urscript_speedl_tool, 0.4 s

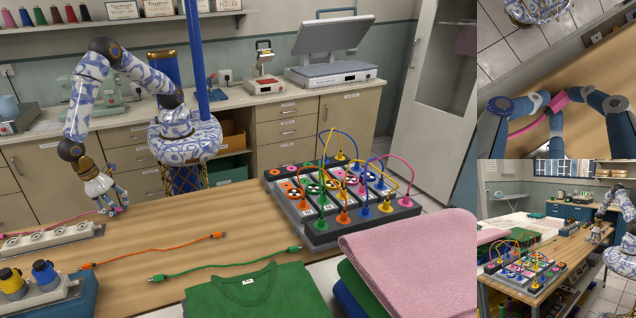R -462 595 772, 25 97 8, 72 -13 -69, 24, tips 0 -17 146, 21 12 147, -15 9 146. Base. Camera 612, -3 48 88, 100 7 0

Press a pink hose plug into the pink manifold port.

speedl(in_tool([0.045, 0.032, 0.014, -0.29, 0.33, 0.26]), a=5)
rq_move(220)
set_thumb([0.000, 0.000, 0.000])
set_index([0.000, 0.000, 0.000])
set_middle([0.000, 0.000, 0.000])
set_base([0.000, 0.000, 0.000])
